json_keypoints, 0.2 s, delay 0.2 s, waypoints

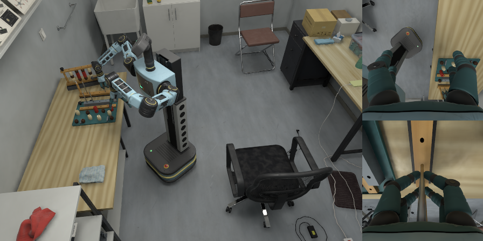R 217 -542 860, -6 4 -100, -58 -81 0, 3, tips 19 -11 131, 19 9 131, -19 8 130, -19 -4 130. L 349 37 1126, 0 0 -100, 81 -59 0, 112, tips 19 66 131, 19 -66 131, -19 -66 131, -19 66 131. Base. Camera 784 1250 2262, -41 -54 -74, -76 65 -5
{"right": {"points": [224.3, -547.2, 979.2, 223.9, -532.7, 859.6, 210.2, -551.7, 859.6], "thumb": [18.8, -10.7, 131.2], "index": [18.6, 8.9, 130.6], "middle": [-18.6, 7.6, 130.0], "ring": [-18.6, -4.2, 130.2]}, "left": {"points": [348.6, 36.9, 1246.3, 401.8, -2.1, 1126.3, 295.3, 75.4, 1126.2], "thumb": [18.5, 66.1, 131.0], "index": [18.6, -66.1, 131.0], "middle": [-18.6, -66.1, 131.0], "ring": [-18.6, 66.1, 131.0]}, "base": [0.0, 0.0, 0.000]}

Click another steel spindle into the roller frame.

{"right": {"points": [225.4, -548.2, 978.8, 226.3, -530.1, 859.2, 208.6, -554.8, 859.2], "thumb": [18.8, -15.1, 131.2], "index": [18.6, 13.3, 130.9], "middle": [-18.6, 14.4, 129.8], "ring": [-18.6, -11.1, 130.0]}, "left": {"points": [349.0, 36.9, 1246.2, 401.6, -2.3, 1126.1, 295.2, 75.2, 1126.4]}}
